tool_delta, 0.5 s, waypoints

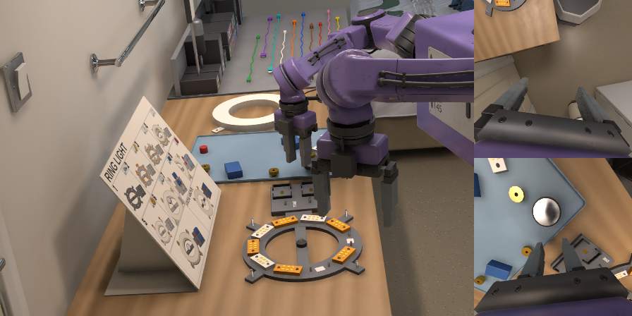R 57 809 1742, -1 100 -1, 73 0 -69, 36. L 114 587 1054, 0 100 0, 88 0 -48, 94. Base. Camera 868, -5 41 91, 99 12 0

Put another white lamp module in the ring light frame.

R696423500500501509500 L500500500500500500500 B500500500
